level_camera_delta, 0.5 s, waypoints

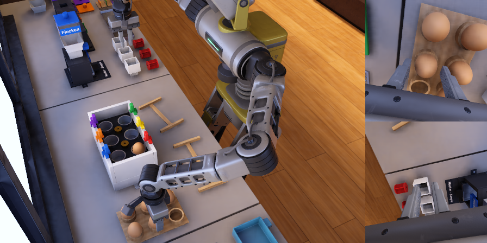R -228 850 1280, 0 100 0, -91 0 -41, 22. L -84 1021 587, 0 100 0, -41 0 91, 56. Base. Camera 1070, 0 71 70, 100 0 0

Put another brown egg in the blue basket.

R500500500501500500500 L500500500500500500491 B500500500
